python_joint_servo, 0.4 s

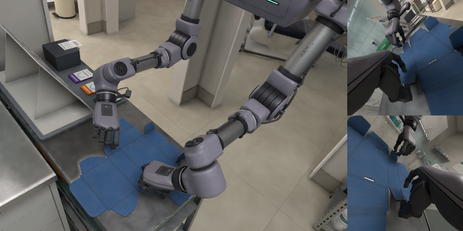R joints 7 -4 88 42 -64 -77, 519 -118 29, 32 14 -94, 40 88 27, 19, tips 13 21 110, 23 67 109, 5 43 74, -11 40 66, -27 38 59. L joints 17 -5 78 41 -79 -85, 515 88 26, 17 -16 -97, -14 97 -19, 18, tips 14 -22 110, 23 -66 109, 5 -43 74, -11 -40 66, -27 -38 59. Torso joints 658. Base. Camera 825 343 697, -59 -43 -68, -69 71 15
right.servo_j([0.124, -0.061, 1.538, 0.732, -1.111, -1.351])
right.gripper.move(0.019)
right.move_thumb(0.013, 0.021, 0.110)
right.move_index(0.023, 0.067, 0.109)
right.move_middle(0.005, 0.043, 0.074)
right.move_ring(-0.011, 0.040, 0.066)
right.move_little(-0.027, 0.038, 0.059)
left.servo_j([0.289, -0.096, 1.356, 0.716, -1.384, -1.488])
left.gripper.move(0.018)
left.move_thumb(0.014, -0.022, 0.110)
left.move_index(0.023, -0.066, 0.109)
left.move_middle(0.005, -0.043, 0.074)
left.move_ring(-0.011, -0.040, 0.066)
left.move_little(-0.027, -0.038, 0.059)
torso.move(0.658)
base.move(0.000, 0.000, 0.000)

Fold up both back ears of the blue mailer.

right.servo_j([0.076, 0.025, 1.531, 1.203, -1.000, -1.548])
right.gripper.move(0.009)
right.move_thumb(0.019, 0.031, 0.105)
right.move_little(-0.027, 0.037, 0.060)
left.servo_j([0.259, -0.008, 1.342, 1.143, -1.314, -1.568])
left.gripper.move(0.009)
left.move_thumb(0.017, -0.031, 0.107)
left.move_index(0.023, -0.066, 0.110)
left.move_middle(0.005, -0.043, 0.075)
left.move_ring(-0.011, -0.040, 0.067)
